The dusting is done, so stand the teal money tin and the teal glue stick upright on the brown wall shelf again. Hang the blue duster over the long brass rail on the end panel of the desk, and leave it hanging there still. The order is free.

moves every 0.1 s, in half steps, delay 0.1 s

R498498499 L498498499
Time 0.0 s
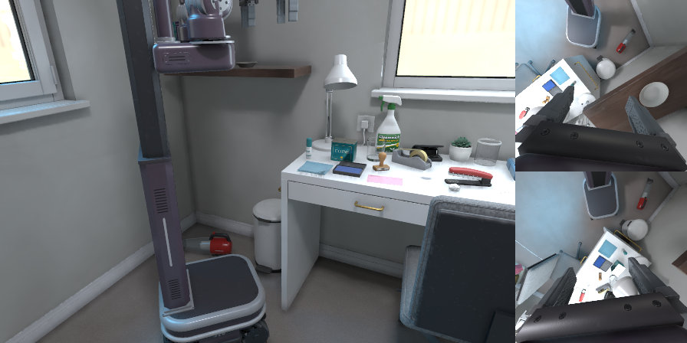C522 R526484555500600500471500596094e479393514 L491483633500600499471501596094e443392597

R498502499 L498500499
R499508497e500508500 L499506497e500508500
R499514497e500516500 L499516497e500516500
R498522499e498524499 L499522497e498526499
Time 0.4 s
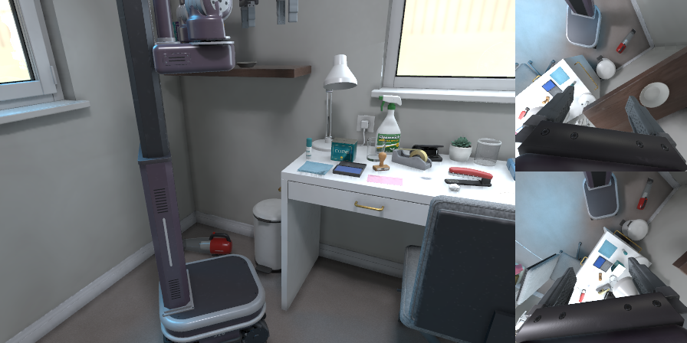C522 R526485555500600500471500596094e480393515 L491484633500600499471501596094e443392597

R498530499e498532499 L498528499e498532499
R499536497e498540499 L498536499e498540499
R499542497e500544500 L498544499e502544501
R498550499e503544502 L499550497e503544502
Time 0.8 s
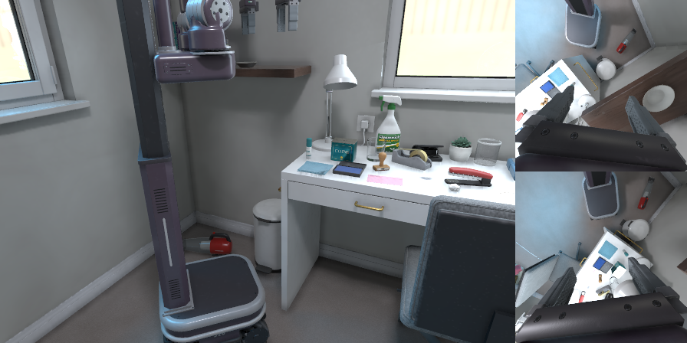C522 R526492555500600500471500596094e479400514 L491492633500600499471501596094e443398597

R500550500e502544504 L500550500e503542502
R500548500e502544501 L498548499e502544501
R499546497e500544500 L498544499e500544500
R498544496e500544500 L499542497e500544500
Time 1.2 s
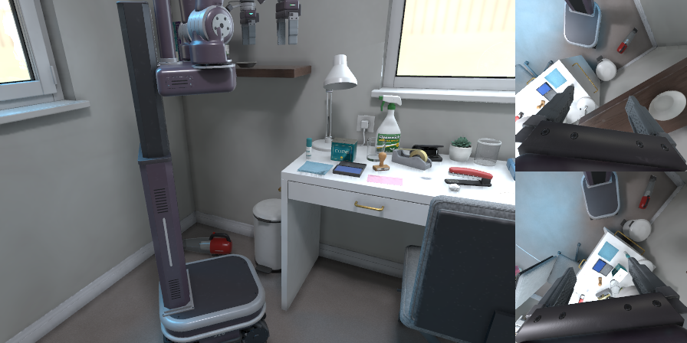C522 R526503555500600500471500596094e480409515 L491502633499600499471501596094e444408597

R498542499e498544499 L499542497e500544500
R498542499e500544500 L499542497e500544500
R498540499e498542499 L498540499e498544499
R499540497e500542500 L498542499e500542500
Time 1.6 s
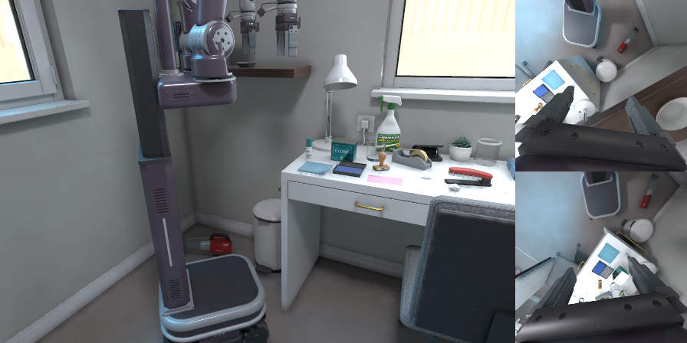C522 R525512555500600500471500596094e480419515 L491511633500600499471501596094e444417597

R498540499e500542500 L498540499e500542500
R498540499e500542500 L498540499e500542500
R498538499e498542499 L498538499e498542499
R499542497e500544500 L499542497e500542500
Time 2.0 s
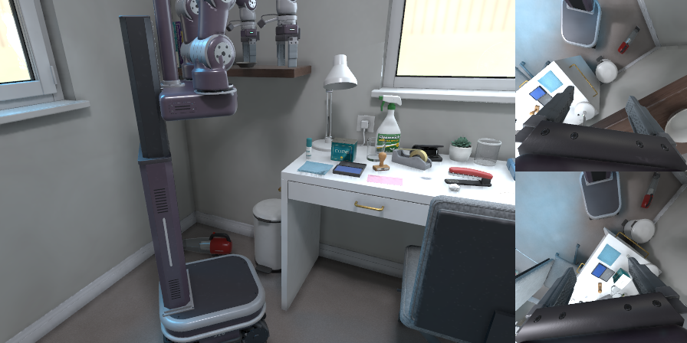C522 R525521555500600500471500596094e480427515 L491520633500600499471501596094e444426597

R499542497e500544500 L499542497e500544500
R499544497e500544500 L498542499e500544500
R498542499e500544500 L500540500e500544500
R500542500e500544500 L498544499e500544500
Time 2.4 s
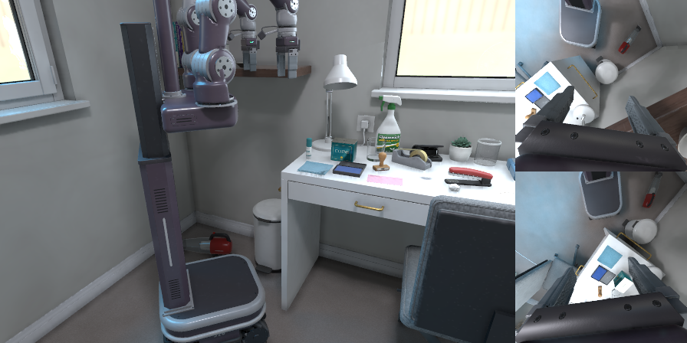C522 R525530554500600500471500596094e480437515 L490529633500600499471501596094e444435597

R500540500e500542500 L499542497e498544499
R498542499e500542500 L499542497e500542500
R498540499e498542499 L500538500e498542499
R499544497e500544500 L498542499e500544500
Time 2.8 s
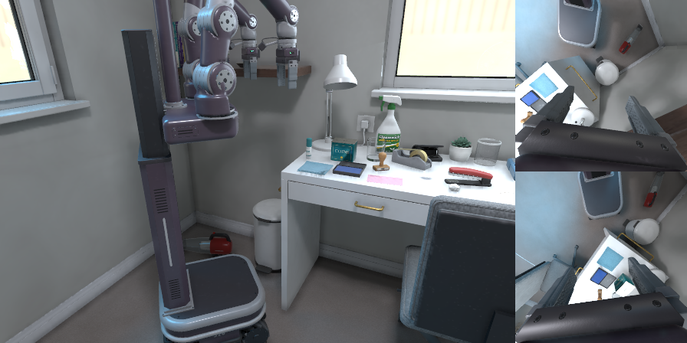C522 R525539555500600500471500596094e480446515 L491539633499600499471501596094e444444597

R499544497e500544500 L498542499e500544500
R498542499e500544500 L499542497e500542500
R498542499e500544500 L499542497e500544500
R498542499e500544500 L498544499e500544500
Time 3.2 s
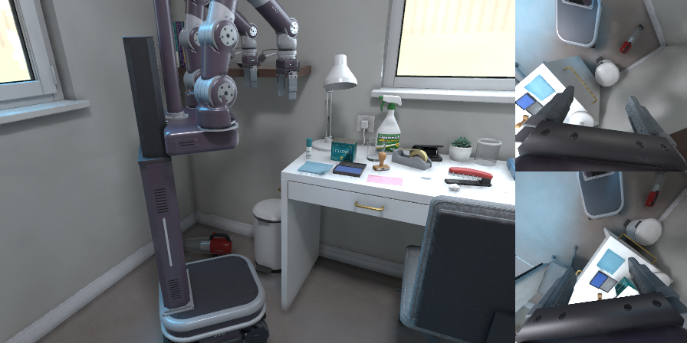C522 R525548555500600500471500596094e480455515 L491548633500600499471501596094e444453597

R499540497e500544500 L498540499e500544500
R500540500e498542499 L498540499e498542499
R498542499e500542500 L499542497e500544500
R498540499e500542500 L500540500e500542500
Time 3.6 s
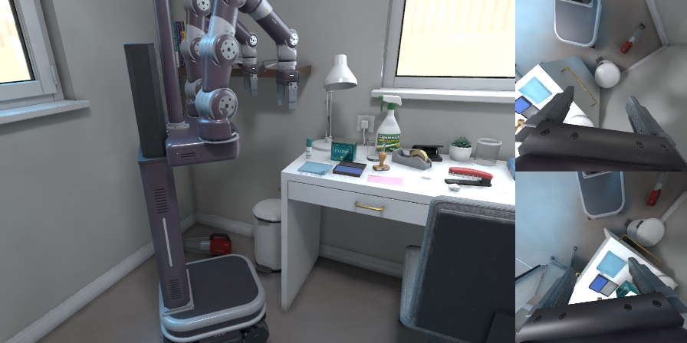C522 R525557555500600500471500596094e480464515 L490557633500600499471501596094e444462597

R499536497e498542499 L500536500e498542499
R499530497e496542495 L498530499e495542497
R498522499e497532498 L499522497e495532497
R500514500e498520499 L499514497e498520499
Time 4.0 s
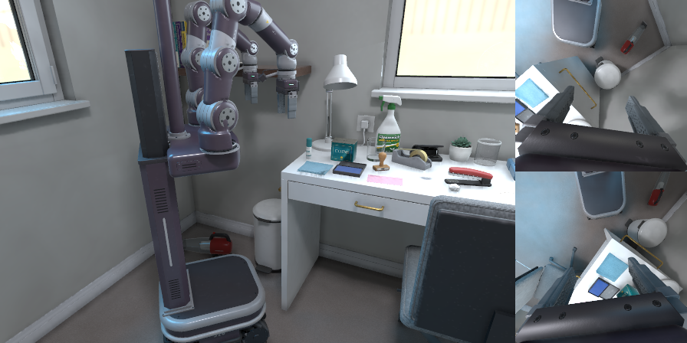C522 R525564555500600500471500596094e480473515 L491564633500600499471501596094e443471597

R498508499
L498502499
hold
hold
L505504499501504498500
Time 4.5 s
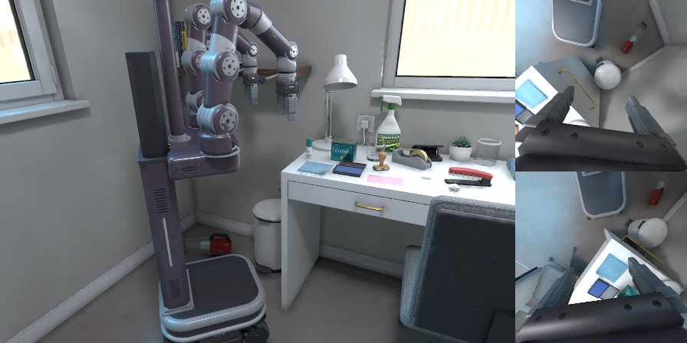C522 R525566555500600500471500596094e479475514 L491565633500600499471501596094e443474597

L514510499501506494500
R501500498 L528520495500512488500
L539528492500518484500
L552534491500524479500
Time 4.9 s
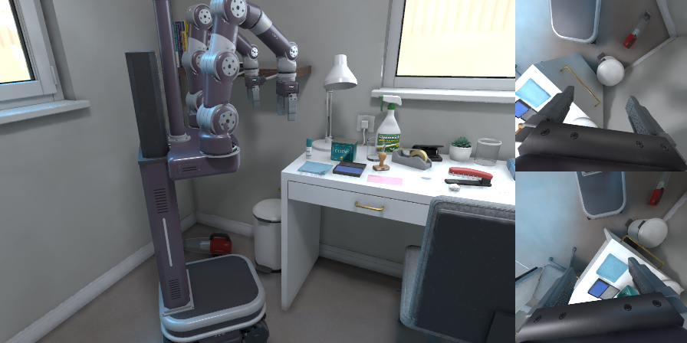C522 R525566555500600500471500596094e479475514 L495569632505600499478502597094e444474598

L560538488501528478500
L562540485501528475500
L564540481499528474500
L563540479499528474500
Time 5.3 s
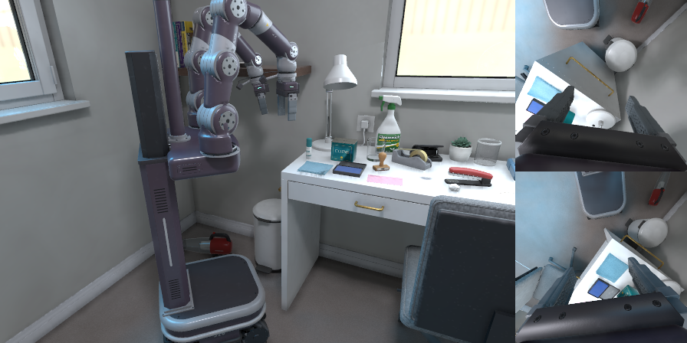C522 R526566555500600500471500596094e479475514 L507577630520598497497504600094e450475601

L565540475499526474500
L567540472498526471500
L567540467496526470500
L568540466496524470500
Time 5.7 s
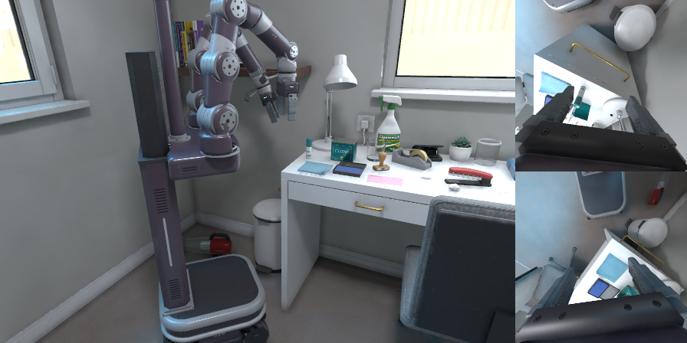C522 R526566555500600500471500596094e479475514 L521586625536593490517504598094e460479606

L570540462496524470500
L572540456496524470500
L571538449495524469500
L567534448494520471500
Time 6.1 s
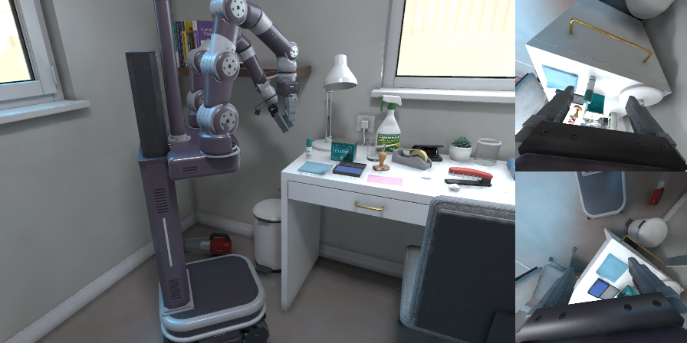C522 R526566555500600500471500596094e479475514 L535595616551584480534502594094e469488610

L558530451493516475500
L543522462495512481500
L526512476496508486500
L511502488
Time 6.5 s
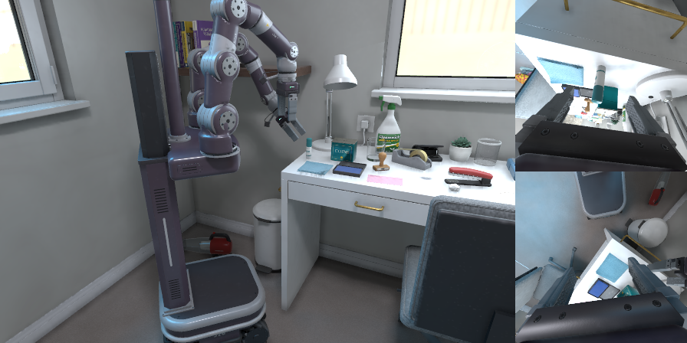C522 R526566555500600500471500596094e479475514 L546602608560575471544500590094e476499610

L503498495
hold
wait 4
L498496499
hold
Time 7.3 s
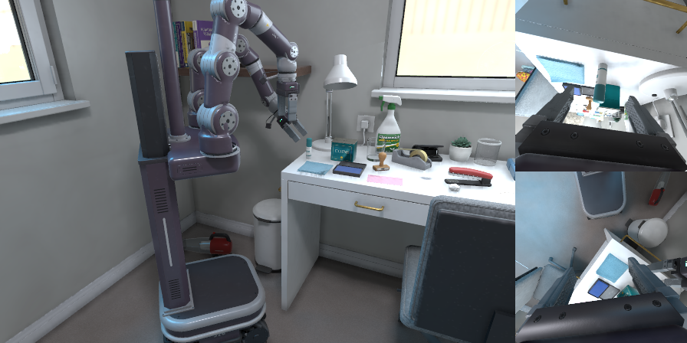C522 R526566555500600500471500596094e479475514 L547602607561573470545499589094e477501610

hold
hold
L503506495
L510516490
L521532484
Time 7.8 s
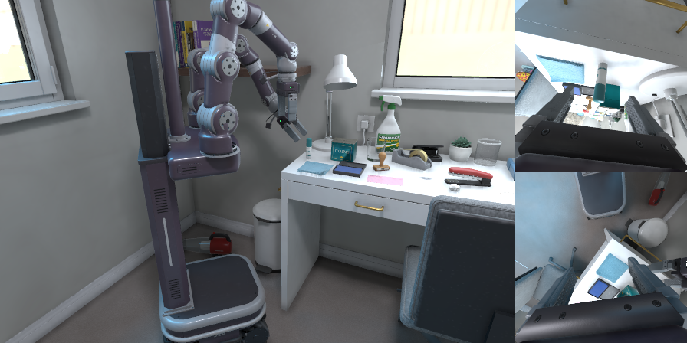C522 R526566555500600500471500596094e479475514 L548602607561573470545499589094e477501610

L529544482
L532546481498498499500
L531540483
L522530485
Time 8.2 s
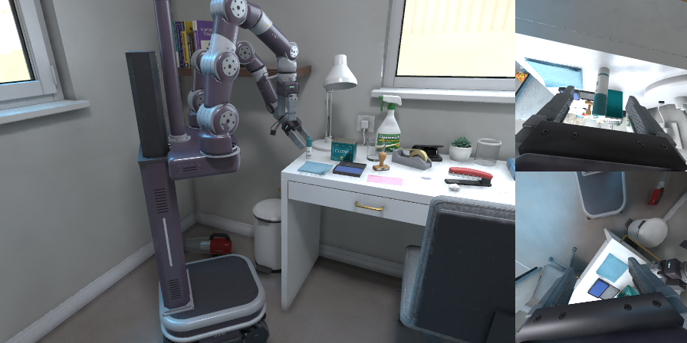C522 R526566555500600500471500596094e479475514 L553611603561573470545500590094e484509610

L515518490
L507508495
hold
hold
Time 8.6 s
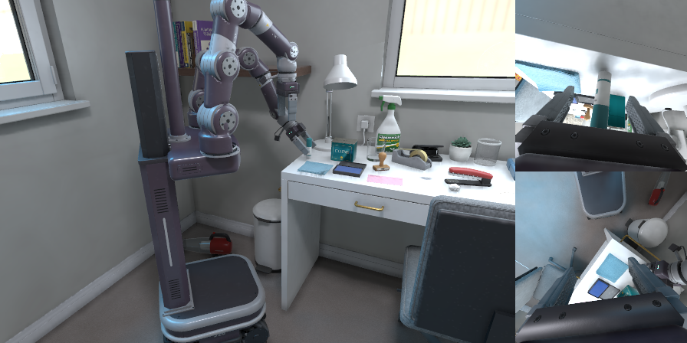C522 R526566555500600500471500596094e479475514 L557616601561573470544500590094e488514609

hold
L498498499500500500460
L498498499500500500460
L498498499500500500460
L500498500500500500460
